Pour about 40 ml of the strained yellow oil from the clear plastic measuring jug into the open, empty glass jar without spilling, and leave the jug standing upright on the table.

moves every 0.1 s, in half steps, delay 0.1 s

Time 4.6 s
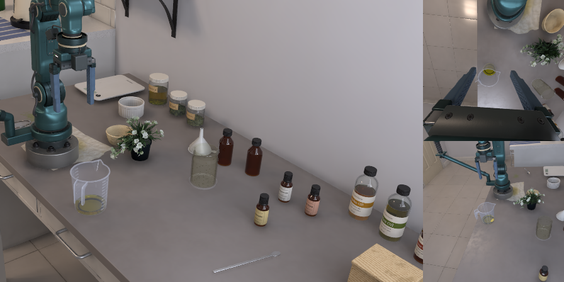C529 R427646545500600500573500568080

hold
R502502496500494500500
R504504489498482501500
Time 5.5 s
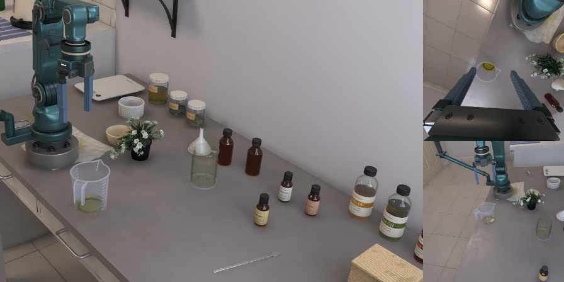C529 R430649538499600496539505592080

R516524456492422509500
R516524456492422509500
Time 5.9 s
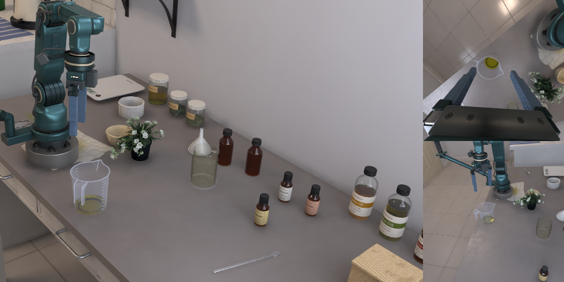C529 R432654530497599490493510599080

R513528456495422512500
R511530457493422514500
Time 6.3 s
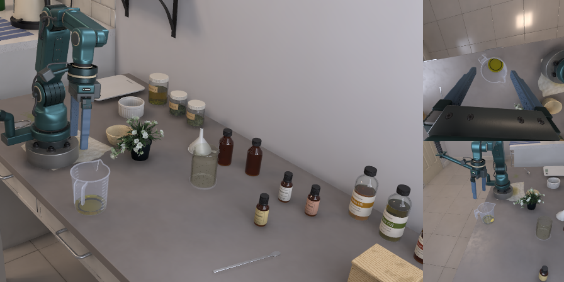C529 R435659521496599484443511582080

R511538460494424515500
R512542461496424517500
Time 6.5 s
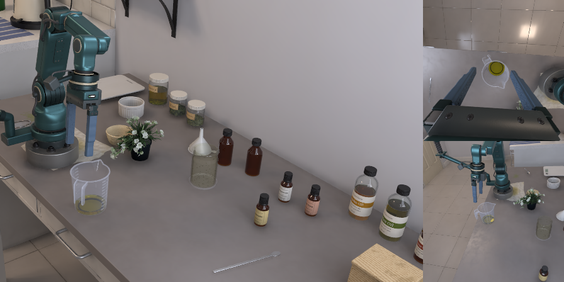C529 R436662518495598482430510571080

R510544465496428517500
R509544470496436514500
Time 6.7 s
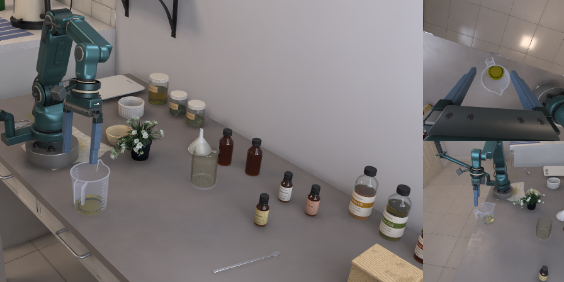C529 R437666514495598479412505548080

R506542476496448511500
R506538482498460510500
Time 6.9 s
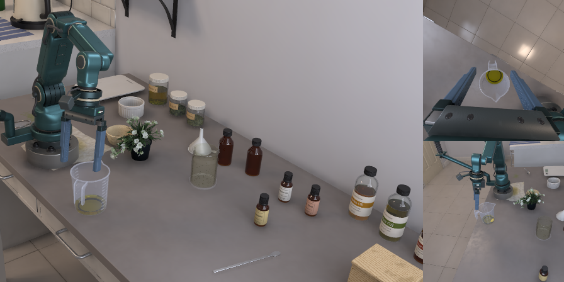C529 R437669512495597478407503536080

R504528489499474506500
hold
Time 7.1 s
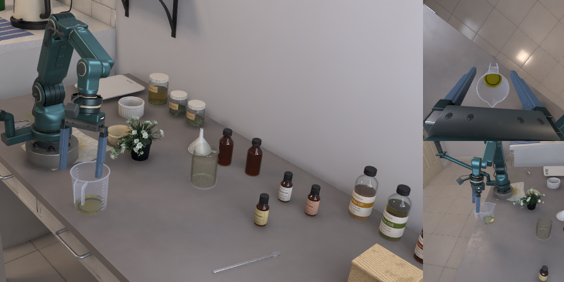C529 R438673511494597477403500525080

hold
hold
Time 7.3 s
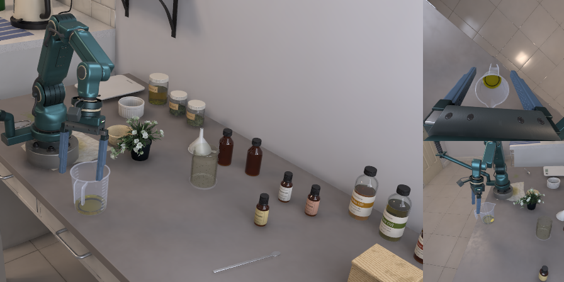C529 R438674511495597477402500521080

R499504498500500500466
R495526494
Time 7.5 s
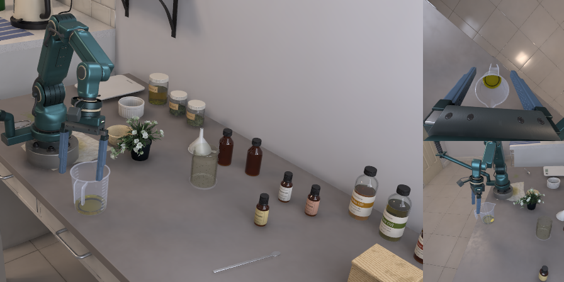C529 R438674511495597477402500521075

R491550489500502500500
R490566485
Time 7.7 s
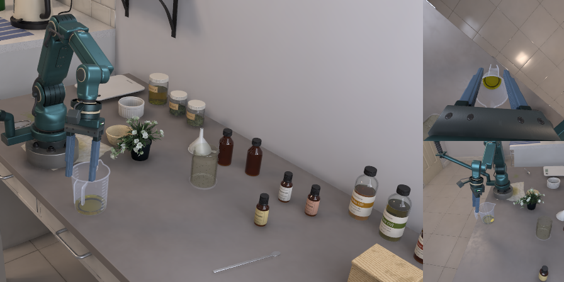C529 R437678510495597477402500521046

R494568484
R497564484
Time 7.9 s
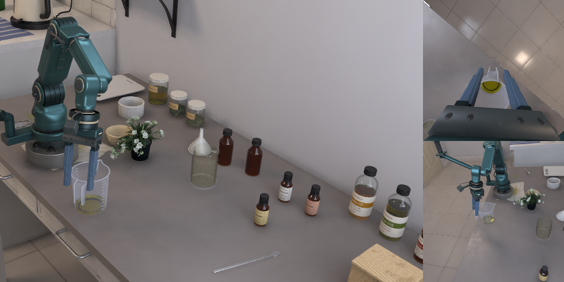C529 R437682509495597477402500522046

R497554487
R498534491
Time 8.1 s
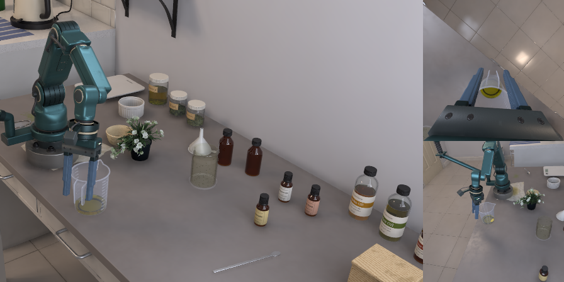C529 R436689507495597477402500522046

R499516496
hold
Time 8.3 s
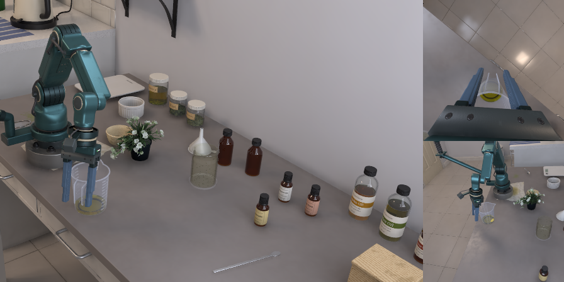C529 R436691506495597477402500522046

hold
hold
R500500500500500500460
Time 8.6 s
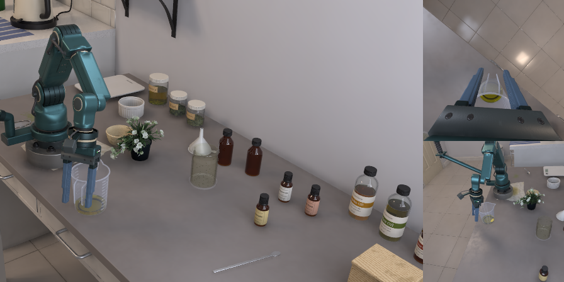C529 R436691506495597477402500522046

R500500500500500500460
R500500500500500500465
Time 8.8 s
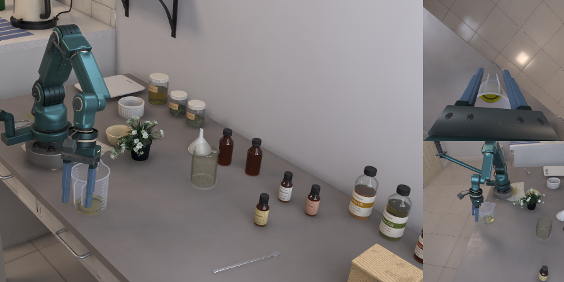C529 R436691506495597477402500522035

hold
hold
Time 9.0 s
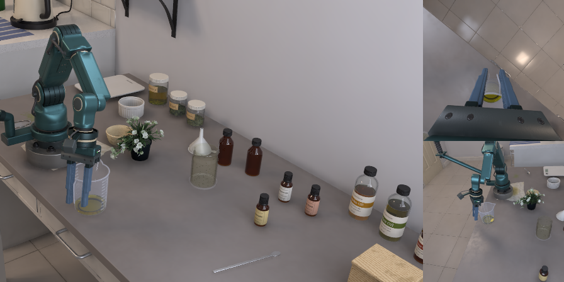C529 R436691506495597477402500522026

hold
R507480502496496501500
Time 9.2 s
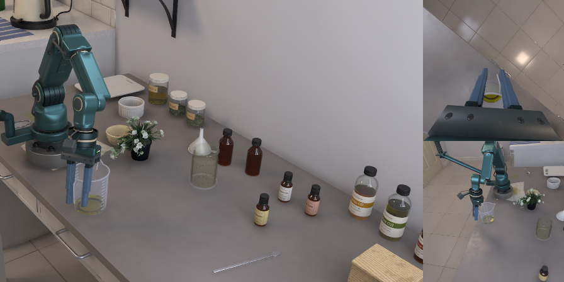C529 R436691506495597477402500522027

R515460506494490502500
R530432509490484503500
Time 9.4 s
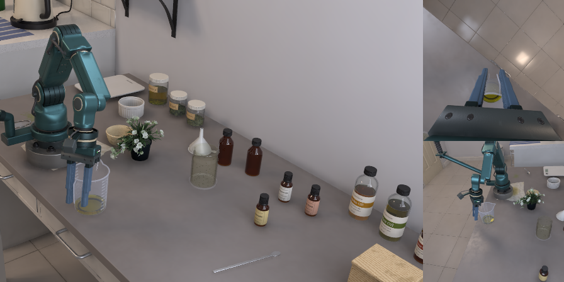C529 R436690506495597476402500522027

R543414511487480503500
R564408517483476501500
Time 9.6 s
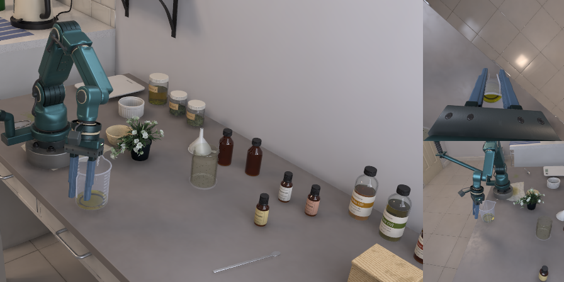C529 R438685507495596473402500517027

R582414523480474501500
R601432528479472499500
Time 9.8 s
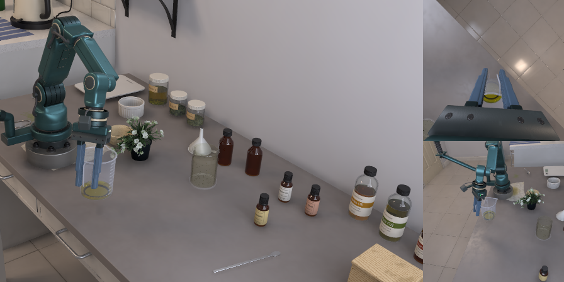C529 R443677508496595468401500511027

R614448531480472498500
R622462531480472498500
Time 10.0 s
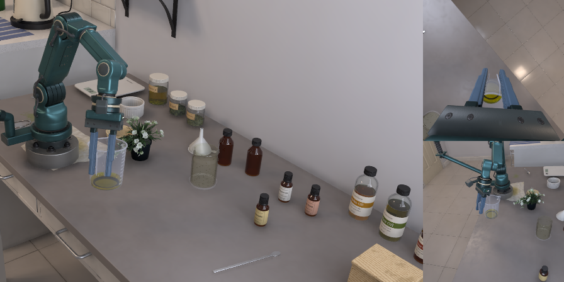C529 R452670511499592462400500502027

R626470530479472497500
R628474532478472495500
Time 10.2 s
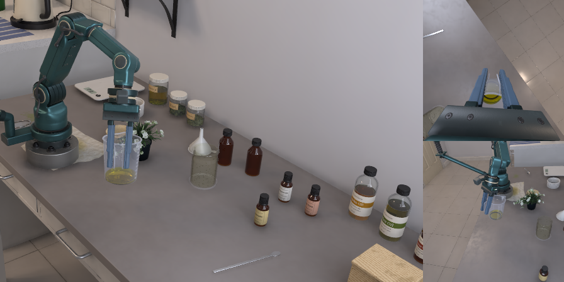C529 R462667514502590456400500494027

R628476532476472494500
R629476533476472494500
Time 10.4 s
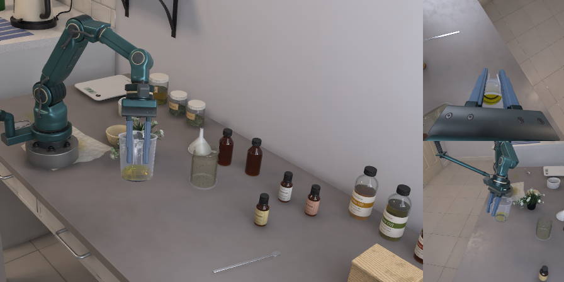C529 R473664516507587450401500486027

R627478535474472493500
R629480536475472492500
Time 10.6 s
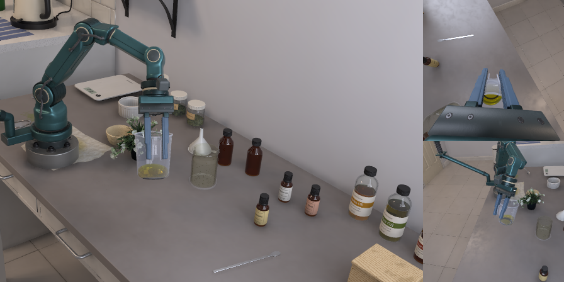C529 R484662519512583445402500478027

R630482538474472490500
R630482541474472488500
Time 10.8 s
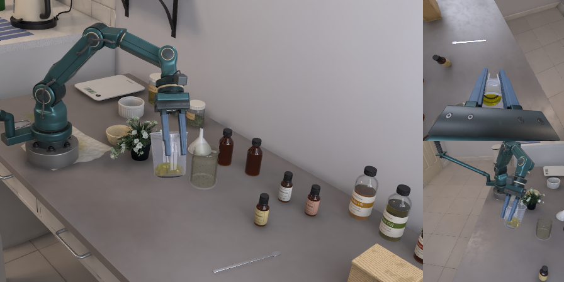C529 R498660523520576439405500468027

R628484542474472488500
R621488543473474486500
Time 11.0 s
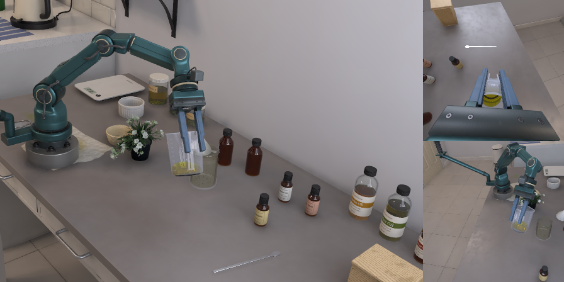C529 R506659526526572436407500462027

R610494542476474486500
R589500535480478488500
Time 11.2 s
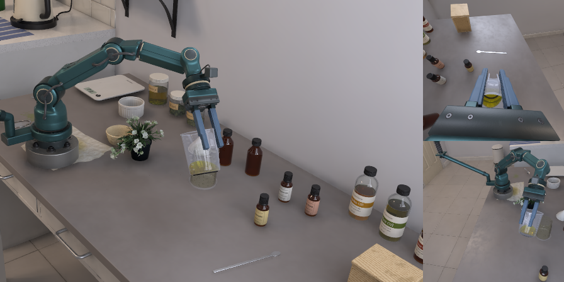C529 R517657530534566433411500455027

R565506529485484491500
R538506518491490495500
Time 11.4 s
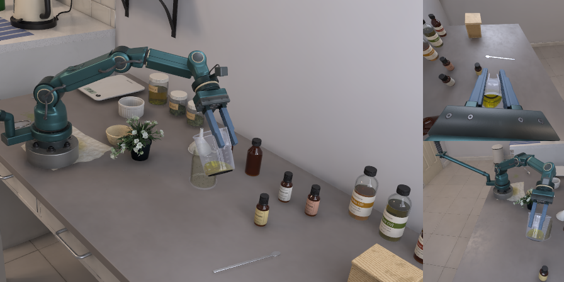C529 R525657534541560431414500449027

hold
hold
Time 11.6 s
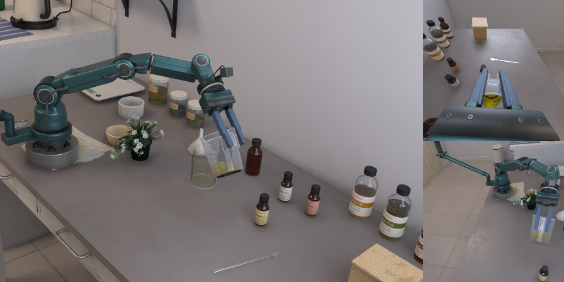C529 R529658536544556430416500446027

hold
hold
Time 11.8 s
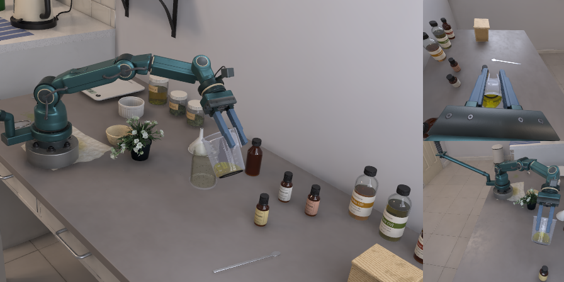C529 R530658536545556430416500445027

R498492501493500495500
R495486507485502491500
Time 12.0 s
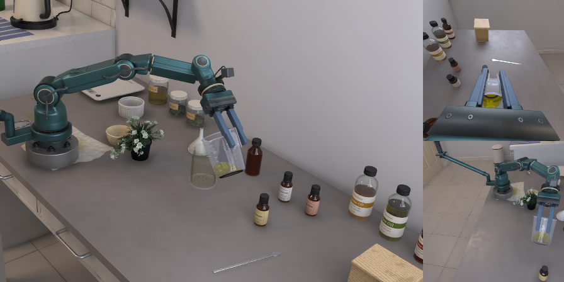C529 R530658536545556430416500445027

R490478513477502485500
R487472519469500481500
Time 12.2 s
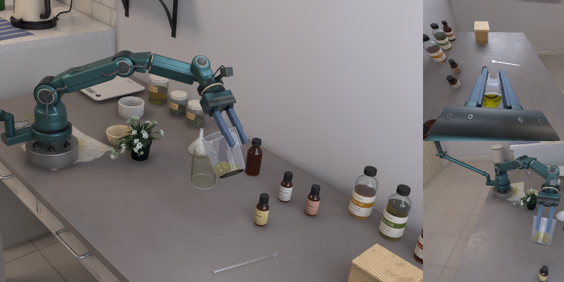C529 R530656536547550427416500446027

R485470526465498477500
R483470530465498477500
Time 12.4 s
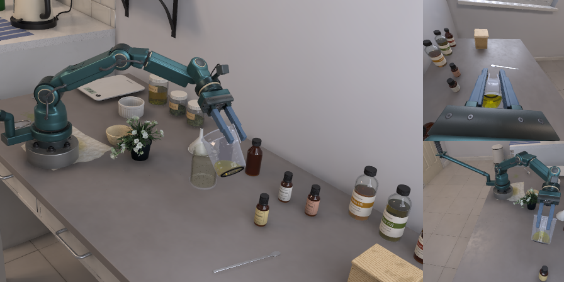C529 R529654537548543424416500446027

R483472530465498477500
R485474528467500478500
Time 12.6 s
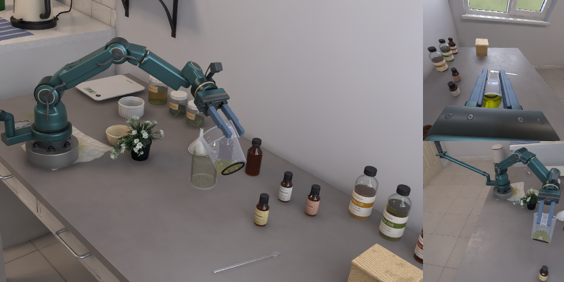C529 R527652540552531420416500446027

R486478524473500483500
R488482520480500485500
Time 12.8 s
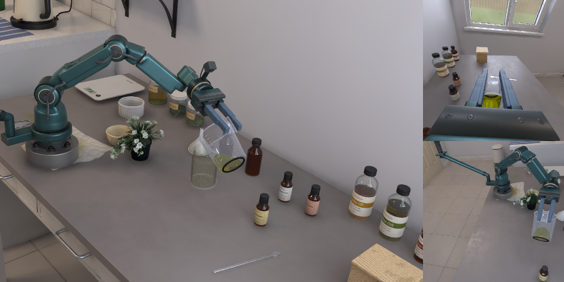C529 R526650542553519418416500445027

R490486516484500490500
R491488515485500491500
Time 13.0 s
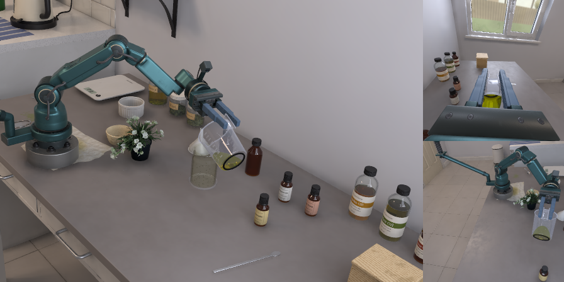C529 R525648544554511417416500445027

R490490513485500491500
R490488513487500490500
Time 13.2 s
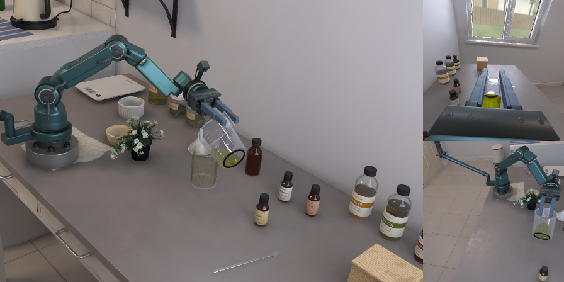C529 R524647546555506416416500445027

R490488513485500489500
R491488515485500489500
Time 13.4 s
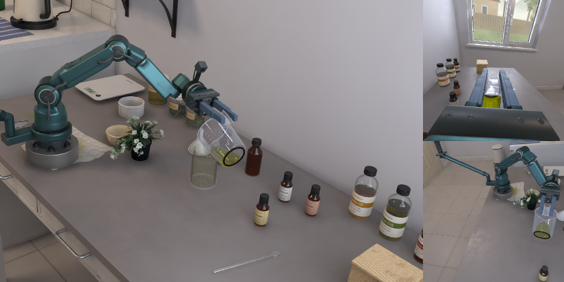C529 R523646547555500416416500445027

R490490516485500491500
R490490516485500491500
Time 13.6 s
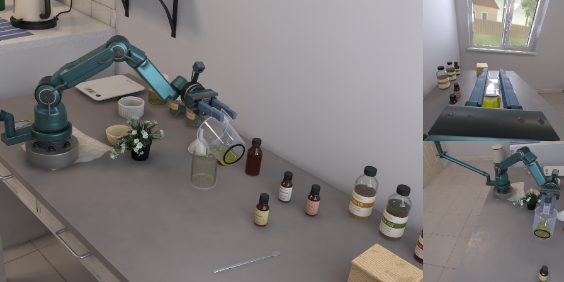C529 R522645548555495416416500445027

R490490513486500493500
R492492512488500492500
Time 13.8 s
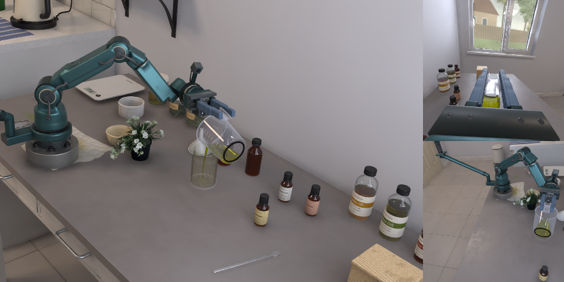C529 R521644550555490417416500445027

hold
hold
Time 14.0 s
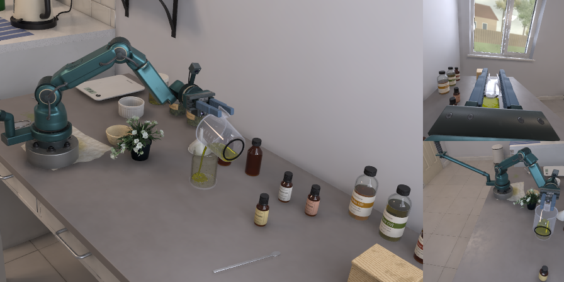C529 R521643551554485417416500445027

hold
hold
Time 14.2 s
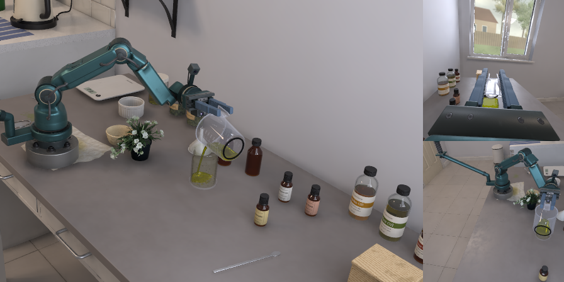C529 R520643551554484418416500445027

hold
hold
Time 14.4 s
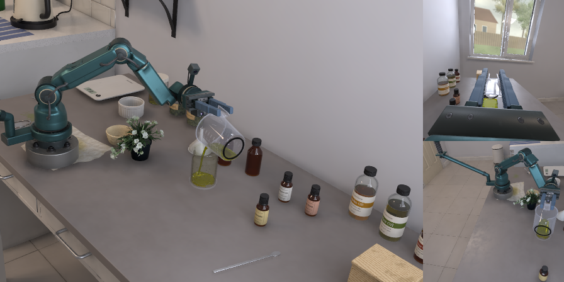C529 R520643551554483418416500445027

hold
hold
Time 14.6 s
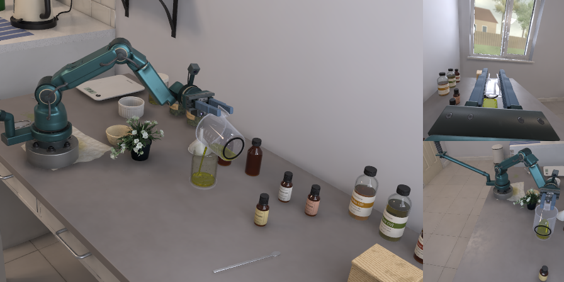C529 R520643551554484418416500445027

hold
hold
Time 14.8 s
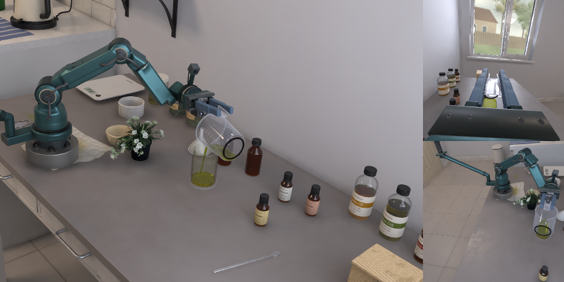C529 R520643551554484418416500445027

hold
hold
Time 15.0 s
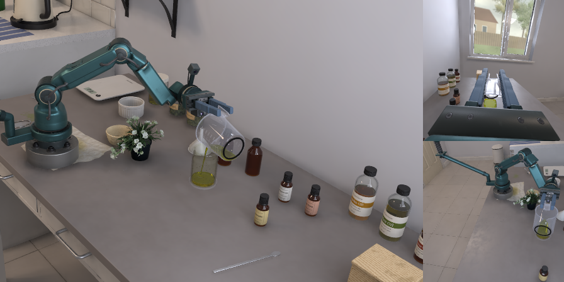C529 R520643551554484418416500445026

hold
hold
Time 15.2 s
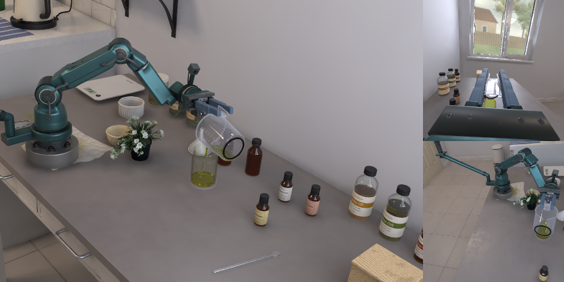C529 R520643551554484418416500445026

hold
hold
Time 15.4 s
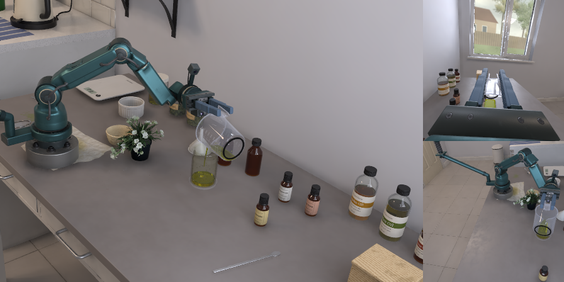C529 R520643551554484418416500445026

R505504493507500505500
R510510484513500510500
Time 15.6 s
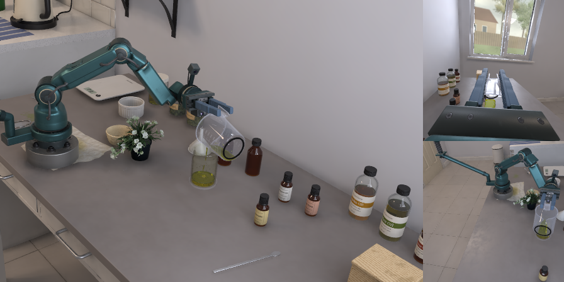C529 R520643551554484418416500445026

R515516474523502515500
R519520469528500518500
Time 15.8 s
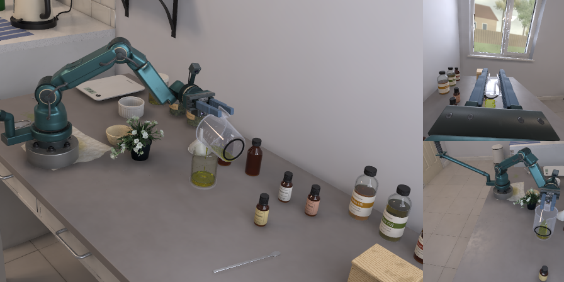C529 R521644550554488417416500445026

R520524468532500520500
R520526468533500522500
